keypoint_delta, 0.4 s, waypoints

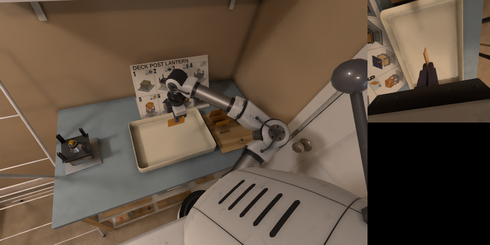R 21 622 482, 5 100 2, 36 0 -93, 2. Base. Camera 789, 7 80 60, 100 -9 0

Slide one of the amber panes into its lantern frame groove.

R345476473503500498501500506 B500500500
